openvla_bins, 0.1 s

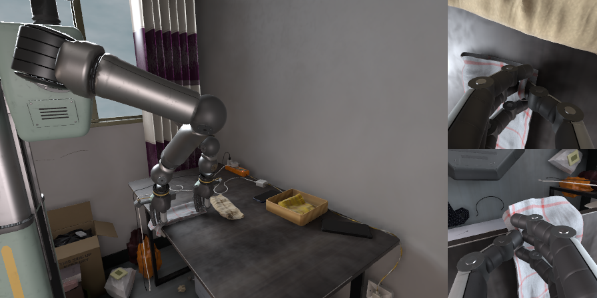R -255 287 980, -16 85 50, -53 -50 69, 0, tips 0 -9 145, 23 -4 145, 0 6 149, -23 -3 145. L -96 257 1079, -15 86 49, 53 49 -69, 0, tips 0 6 145, 23 3 145, 0 -10 150, -23 4 145. Base. Camera 1255, -4 -97 -23

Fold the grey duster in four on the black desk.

128 127 128 128 128 128 0 128 128 128 128 128 128 128 128 128 128 128 128 128 127 128 128 128 128 1 128 128 128 128 128 128 128 128 128 128 128 128 128 128 128
